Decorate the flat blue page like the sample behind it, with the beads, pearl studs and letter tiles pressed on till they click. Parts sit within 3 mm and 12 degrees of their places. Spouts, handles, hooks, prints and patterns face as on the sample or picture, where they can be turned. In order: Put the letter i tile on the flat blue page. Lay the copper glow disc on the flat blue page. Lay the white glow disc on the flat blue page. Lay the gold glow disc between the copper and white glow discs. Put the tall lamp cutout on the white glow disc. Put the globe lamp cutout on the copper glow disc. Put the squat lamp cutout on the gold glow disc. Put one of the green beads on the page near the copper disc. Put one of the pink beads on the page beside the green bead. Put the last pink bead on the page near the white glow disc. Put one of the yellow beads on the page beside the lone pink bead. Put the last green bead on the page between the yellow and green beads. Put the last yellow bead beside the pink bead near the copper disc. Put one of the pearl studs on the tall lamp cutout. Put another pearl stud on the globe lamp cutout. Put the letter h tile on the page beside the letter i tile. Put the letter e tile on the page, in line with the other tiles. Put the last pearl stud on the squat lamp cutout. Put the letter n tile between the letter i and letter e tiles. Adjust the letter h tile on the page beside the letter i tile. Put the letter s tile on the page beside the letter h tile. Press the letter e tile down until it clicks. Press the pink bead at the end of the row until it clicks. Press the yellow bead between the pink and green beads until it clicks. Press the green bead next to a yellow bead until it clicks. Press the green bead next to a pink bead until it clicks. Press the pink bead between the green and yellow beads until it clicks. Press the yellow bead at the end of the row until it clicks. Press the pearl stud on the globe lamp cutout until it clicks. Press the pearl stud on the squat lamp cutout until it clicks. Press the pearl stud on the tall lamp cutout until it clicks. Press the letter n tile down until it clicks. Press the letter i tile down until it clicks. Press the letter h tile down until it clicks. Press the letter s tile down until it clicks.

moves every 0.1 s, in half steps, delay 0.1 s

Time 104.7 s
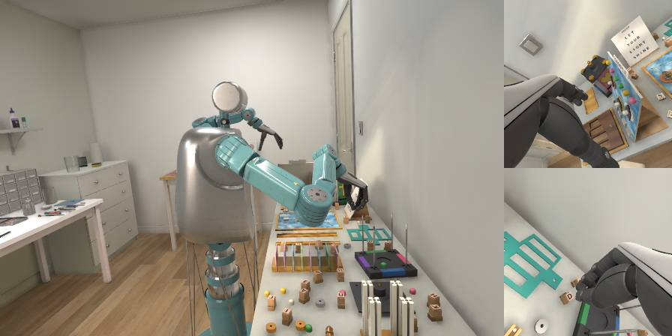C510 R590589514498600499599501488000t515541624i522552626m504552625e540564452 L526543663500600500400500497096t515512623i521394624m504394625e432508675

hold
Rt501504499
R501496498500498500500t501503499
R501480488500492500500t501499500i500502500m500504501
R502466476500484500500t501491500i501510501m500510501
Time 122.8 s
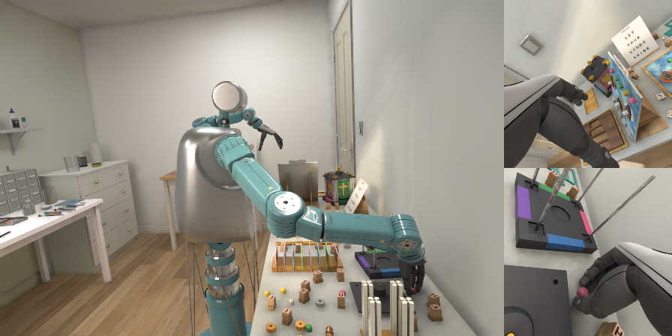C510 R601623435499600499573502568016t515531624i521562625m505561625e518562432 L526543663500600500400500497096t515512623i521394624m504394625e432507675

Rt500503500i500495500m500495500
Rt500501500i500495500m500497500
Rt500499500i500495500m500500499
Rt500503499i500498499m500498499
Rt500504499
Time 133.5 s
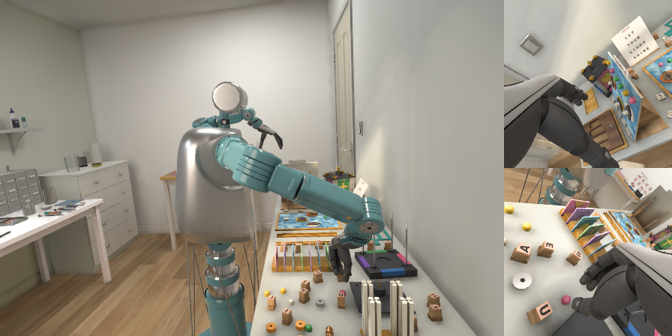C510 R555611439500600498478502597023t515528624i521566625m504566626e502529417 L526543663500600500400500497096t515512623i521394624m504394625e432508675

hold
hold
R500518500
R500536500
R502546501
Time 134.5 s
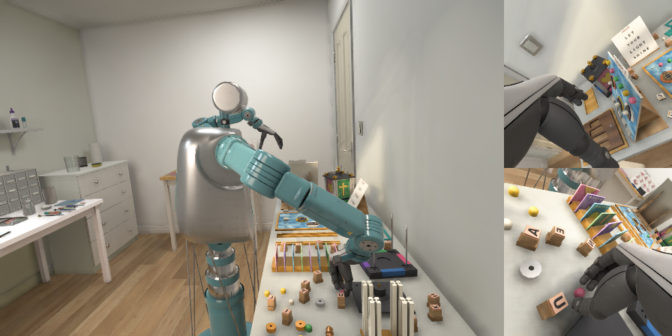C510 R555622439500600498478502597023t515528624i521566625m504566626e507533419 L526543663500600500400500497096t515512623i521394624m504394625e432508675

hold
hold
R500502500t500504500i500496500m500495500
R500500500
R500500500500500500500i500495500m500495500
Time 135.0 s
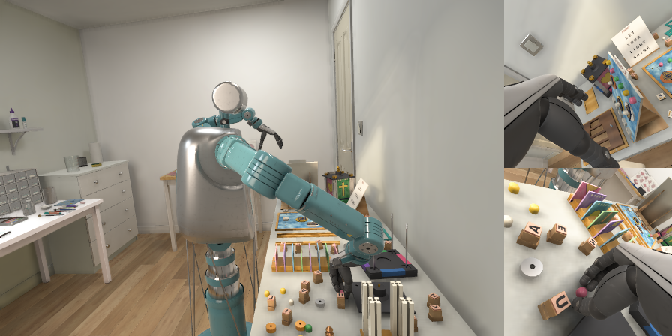C510 R555623439500600498478502598019t515530624i521564625m504564626e508533419 L526543663500600500400500497096t515512623i521394624m504394625e432508675

Rt500503500i500495500m500495500
Rt500503500i500495500m500495500
Rt500503500i500495500m500495500
Rt500499500i500498500m500494500
Rt500503499i500498499m500499499
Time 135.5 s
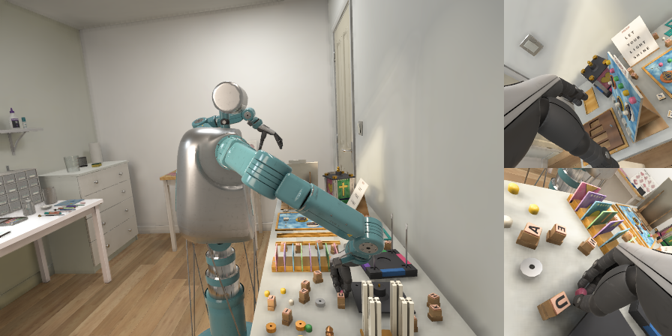C510 R555623439500600498478502598010t515532625i521558626m504557626e508533419 L526543663500600500400500497096t515512623i521394624m504394625e432508675

hold
Rt500506499i500497499m500500499
R500496500
R500492500
R500484500
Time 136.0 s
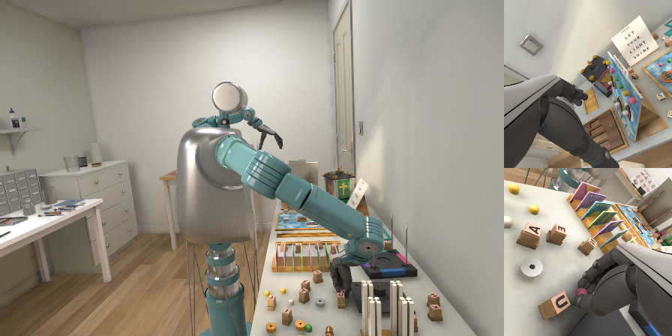C510 R555623439500600498478502598010t515533624i521558626m504557626e507533419 L526543663500600500400500497096t515512623i521394624m504394625e432508675

R500478500
R500470500
R500468500
R500478500
hold
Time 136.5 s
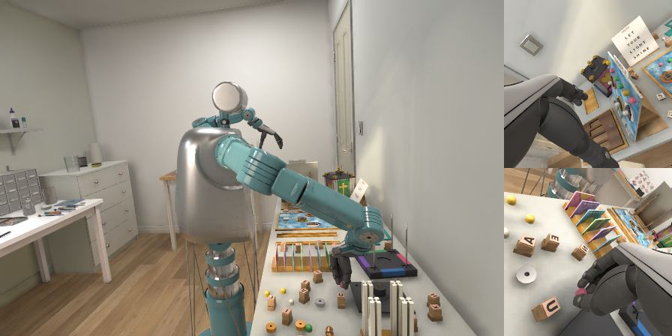C510 R555616439501600498478502598010t515533624i521558626m504557626e505531418 L526543663500600500400500497096t515512623i521394624m504394625e432508675

hold
hold
R503478513500502500500
R506458533500506500500
R514450559500512500500
R518454583502518501500
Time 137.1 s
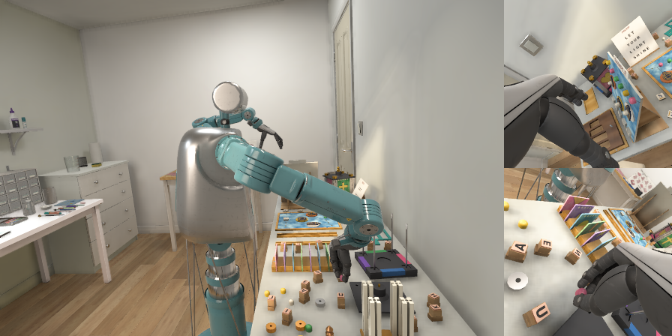C510 R556611442500600498480502598010t515533624i521558626m504557626e503529417 L526543663500600500400500497096t515512623i521394624m504394625e432508675

R521458596502522501500
R520464598500522500500
R520470600500522500500
R521476603502522501500
R520484604502522501500
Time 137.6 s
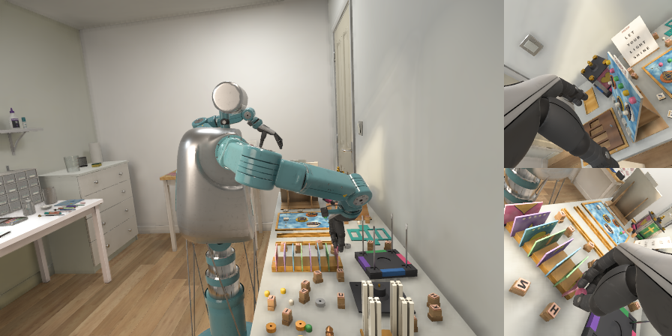C510 R561601466500600498498502600010t515533624i521558626m504557626e504528417 L526543663500600500400500497096t515512623i521394624m504394625e432508675

R522492605502522501500
R522498605500522500500e555518518
R520504604500522500500
R520510604501522498500
R519518604502522501500
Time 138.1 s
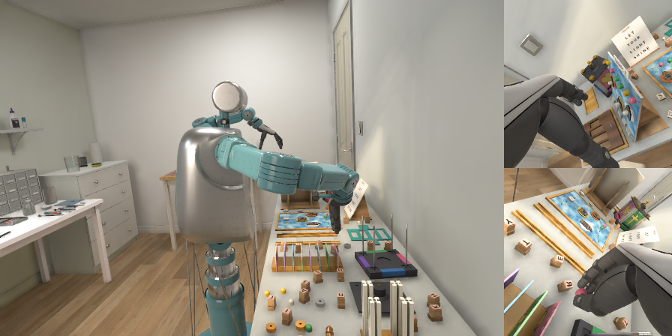C510 R567599494500600498518502598010t515533624i521558626m504557626e517533422 L526543663500600500400500497096t515512623i521394624m504394625e432508675

R521520603502522501500
R521524603502522501500
R521526603501522498500
R521526601501522498500e567530569
R521526601500522500500
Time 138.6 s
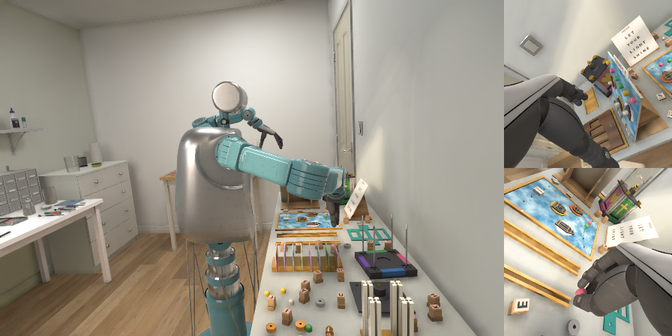C510 R573605521499600498536502593010t515533624i521558626m504557626e536542436 L526543663500600500400500497096t515512623i521394624m504394625e432508675

R521526601500524500500t502505499m500498499
R520528600500524500500
R520528600501522498500
R519528594501520498500
R520526584500518500500
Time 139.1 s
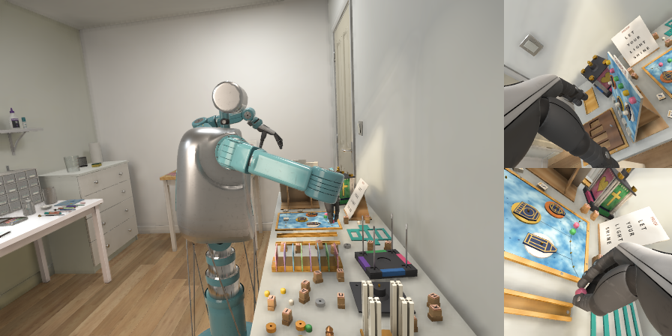C510 R578612548499600498554502584009t516533625i521558626m504557625e550552458 L526543663500600500400500497096t515512623i521394624m504394625e432508675

R514524564500514500500
R509522544501508498500e507514545
R505520522
R500514506
R501508498t499504499
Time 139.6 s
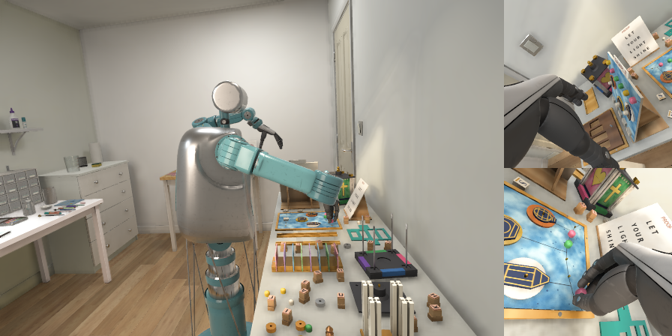C510 R582618563499600499562502578009t516533625i521558626m504557625e554558474 L526543663500600500400500497096t515512623i521394624m504394625e432508675

hold
hold
hold
R498506499
R498510499
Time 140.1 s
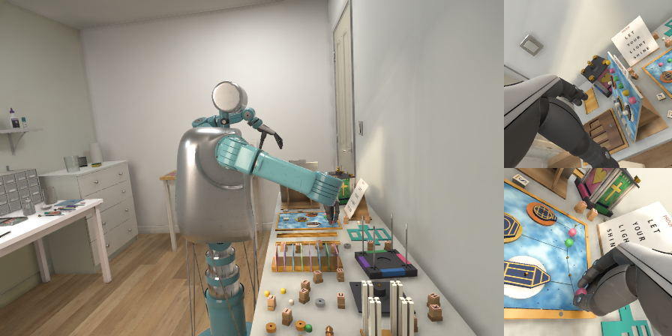C510 R582619563499600499562501578009t515533625i521558626m504557625e554558474 L526543663500600500400500497096t515512623i521394624m504394625e432508675

R500510500
R500506500
R500506500
hold
R500504500
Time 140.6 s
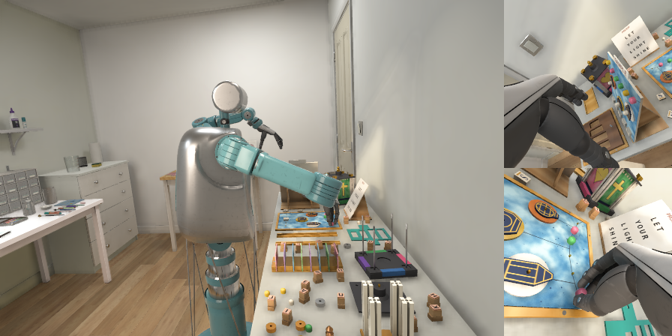C510 R582621563499600499562502578009t515533625i521558626m504557625e553559474 L526543663500600500400500497096t515512623i521394624m504394625e432508675

hold
R500500500
hold
Rt500503499i500498499m500499500
R500502500t500501500i500499500
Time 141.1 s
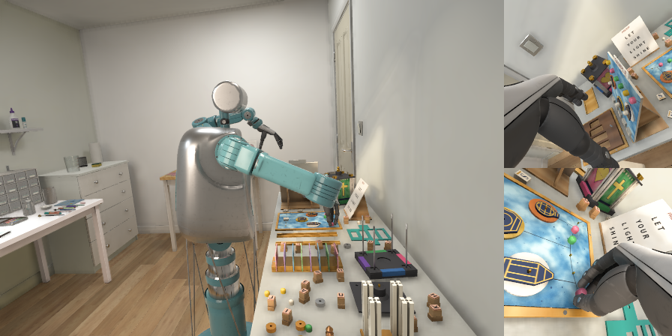C510 R582621563499600499562502578009t515533625i521558626m504557625e553560474 L526543663500600500400500497096t515512623i521394624m504394625e432508675

Rt500499500i500501500m500501500
R500500500t500499500i500502500m500501500
R500498500t500498500i500502500m500502500
R500492500t500497500i500503500m500503500
R500484500t500495500i500506500m500507500
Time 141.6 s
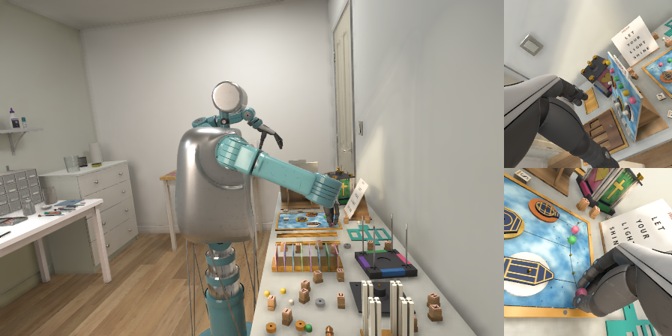C510 R582621563499600499562502578012t515531625i521559626m504558626e553560474 L526543663500600500400500497096t515512623i521394624m504394625e432508675

R500474500t500497500
R500468500t500499500
R500462500
R502462501
R500474500
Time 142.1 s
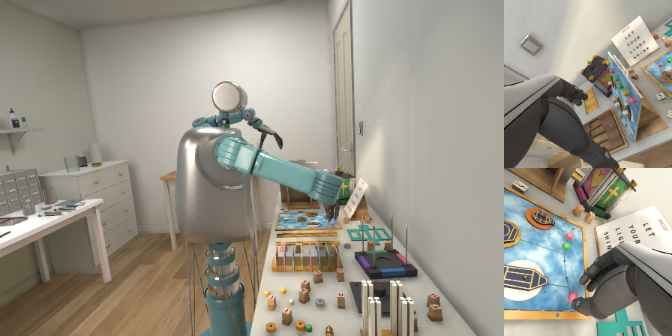C510 R582614563499600499562501578022t515528625i522565626m504565626e554557473 L526543663500600500400500497096t515512623i521394624m504394625e432508675

hold
hold
hold
B500502497
B502506489
B504513477
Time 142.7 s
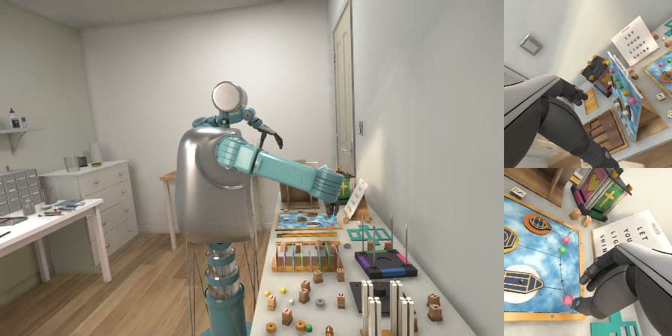C510 R582611563499600499562501578022t515528625i522565626m504565626e554555473 L526543663500600500400500498096t515512623i521394624m504394625e432508676

B507520464
B509526453
B511531444
B513536437
B514539431
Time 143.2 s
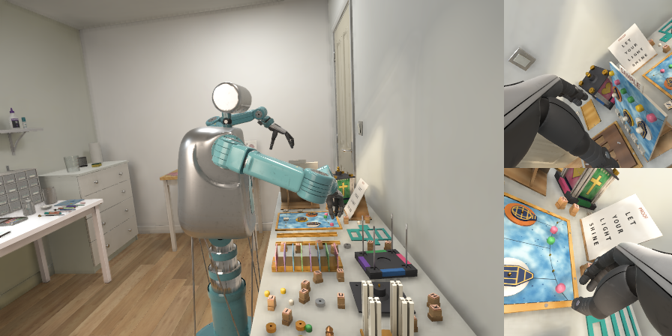C510 R585611557499600499573501568022t515528625i522565626m504565626e544555472 L545543663500600500401500512096t515512623i521394624m504394625e453508690

B515540427
B516541425
B516541424
B515540426
B514538431
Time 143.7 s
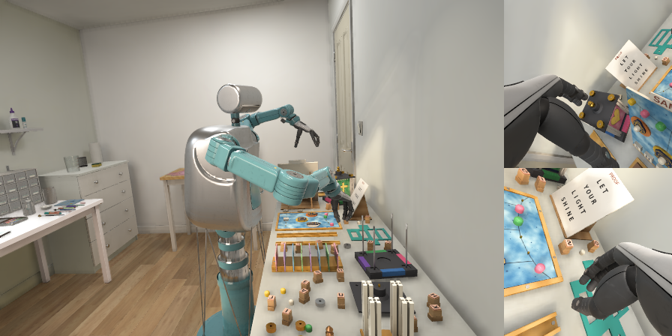C510 R588611544499600499589501545022t515528625i522565626m504565626e526555474 L579543658500600500408500539096t515512623i521394624m504394625e499508709

B512535438
R501500498 B510531445
B509525454
B507519465
B504513477
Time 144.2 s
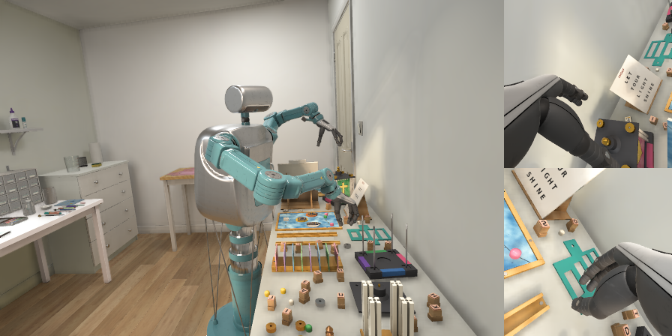C510 R588611534499600499597501524022t515528625i522565626m504565626e511555479 L606544646500600500420500559096t515512623i521394624m504394625e539508714

B502506489
hold
hold
hold
hold
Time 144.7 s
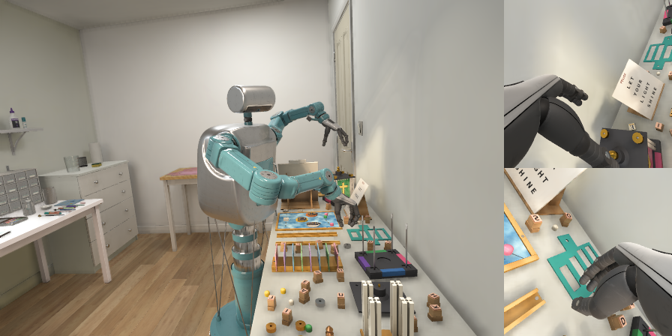C510 R588611531499600500598501519022t515528625i522565626m504565626e508555480 L610543643500600500422500563096t515512623i521394624m504394625e546508714

hold
hold
R490476489500498500500t500501500
R477456476500496500500t501500500m500501500
R454458453500492500500
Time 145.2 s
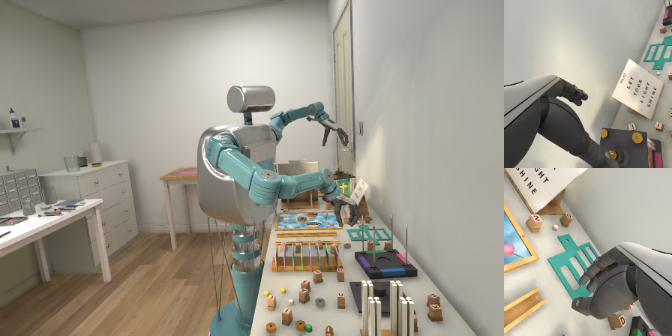C510 R587609531498600499598502520022t515528625i522565626m504565626e508554479 L610544643500600500422500563096t515512623i521394624m504394625e546508714

R433474433500486500500t500499500
R422484420500484500500
R422492418500486500500
R422498420501486502500
R422500420501486502500e401464474
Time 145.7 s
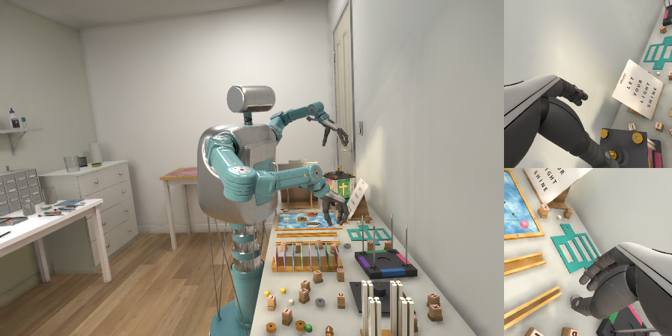C510 R570602514499600499595501530023t515528625i522565626m504566626e487547468 L610543643500600500422500563096t515512623i521394624m504394625e546508714

R422500420500486500500
R422500420500484500500
R420502419499484502500
R422500418499486502500
R422500418499486502500
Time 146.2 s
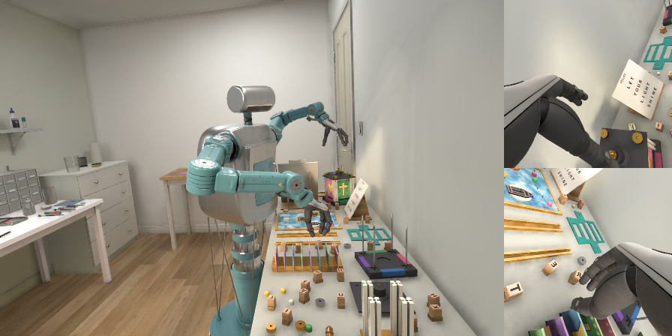C510 R549602493499600499590501543023t515527625i522565626m504566626e460539464 L610543643500600500422500563096t515512623i521394624m504394625e546508714

R422502420500484500500
R422500420500484500500
R422500420499484502500
R422500420499484502500
R422504420500484500500
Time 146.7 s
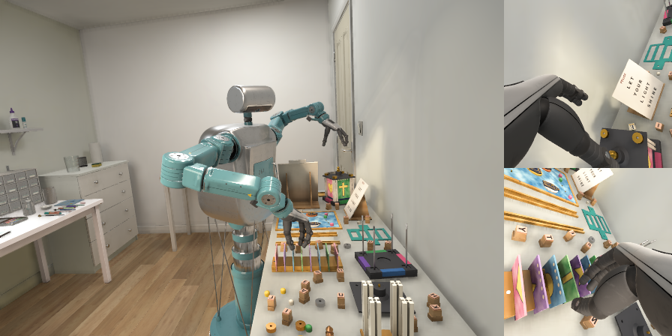C510 R528602471499600499584501554023t515527625i522565626m504566626e443533468 L610543643500600500422500563096t515512623i521394624m504394625e546508714

R422506420500484500500
R424512420500486500500
R432520429499486502500
R443530440498488501500
R464534462498492501500
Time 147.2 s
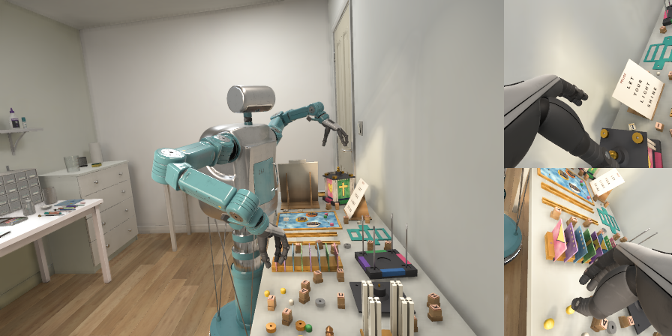C510 R507605451499600500576501565023t515527625i522565626m504566626e438531470 L610543643500600500422500563096t515512623i521394624m504394625e546508714

R482536483499496502500
R493524494
hold
hold
hold
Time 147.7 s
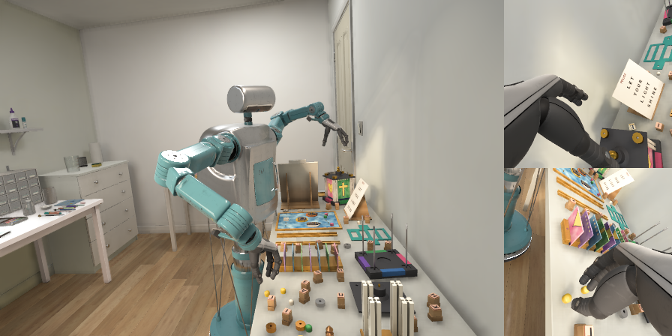C510 R502611445498600499573502568023t515527625i522565626m504566626e440533469 L610543643500600500422500563096t515512623i521394624m504394625e546508714

R501516502
R501536502
R499544502498498499500
R498542501
R499534502
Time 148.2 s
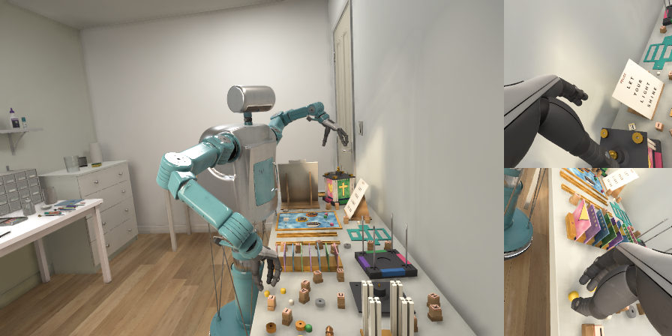C510 R502618446499600498573502568023t515527625i522565626m504566626e442535468 L610543643500600500422500563096t515512623i521394624m504394625e546508714

R500524500
R501516498
R500510500
hold
hold
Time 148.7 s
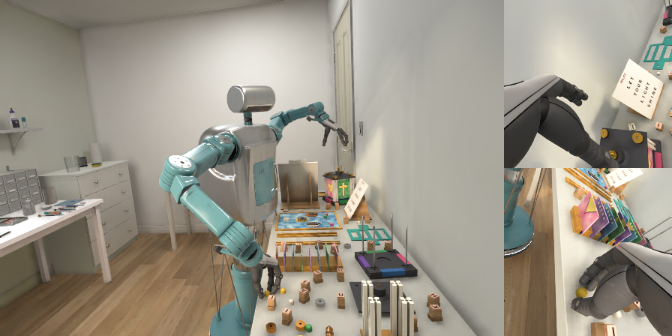C510 R502623446499600498573502568023t515527625i521565625m504565626e444537468 L610543643500600500422500563096t515512623i521394624m504394625e546508714

hold
Rt500506500i500495500m500494500
R500500500
R498498499500500500500t500506500i500495500
Rt500506500i500494500m500494500
R500500500t500506500i500495500m500494500
Rt500501500i500499500m500494500
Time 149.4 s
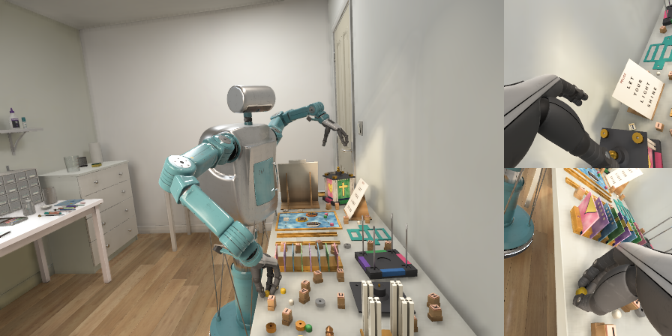C510 R502623446499600498573502568011t515533625i521560626m504559626e443537468 L610543643500600500422500563096t515512623i521394624m504394625e546508714

Rt500505498i499497499m500499499
hold
hold
hold
R500496500
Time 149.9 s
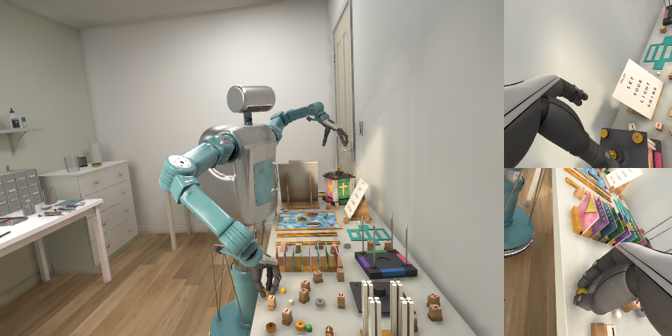C510 R502623446499600498573502568009t515534625i521559626m504558626e444537468 L610543643500600500422500563096t515512623i521394624m504394625e546508714

R500492500
R501484498
R500478500
R500470500
R500468500
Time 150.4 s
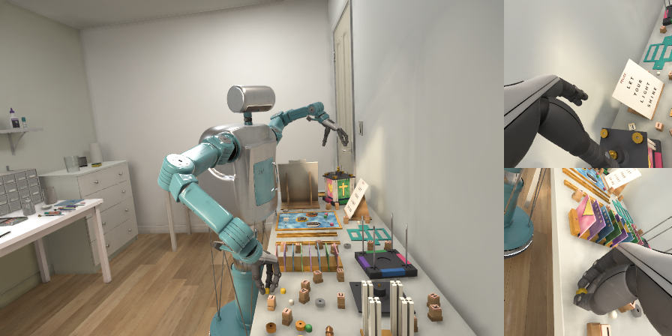C510 R502620446499600498573502568009t515534625i521559626m504558626e442536468 L610543643500600500422500563096t515512623i521394624m504394625e546508714

R500478500
hold
hold
hold
R509478515
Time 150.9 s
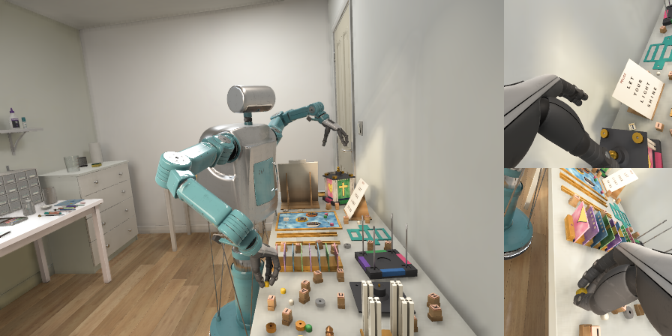C510 R502615446499600498573502568009t515534625i521559626m504558626e441534468 L610543643500600500422500563096t515512623i521394624m504394625e546508714

R520456534
R534450559500498500500
R547456580
R555462591500496500500
R556466593
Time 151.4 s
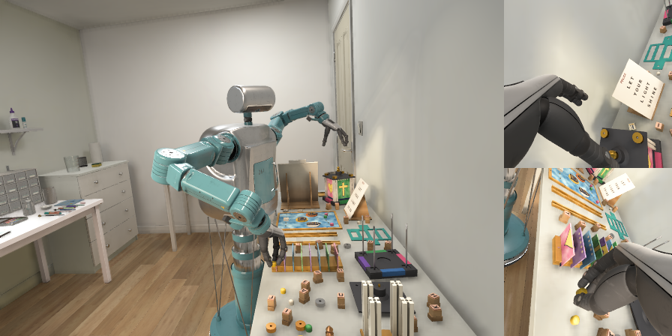C510 R511605460499600498572502569009t515534625i521559626m504558626e437531470 L610543643500600500422500563096t515512623i521394624m504394625e546508714

R556470593502496499500
R556476595
R556482595502496501500
R558488596
R558494596500498500500
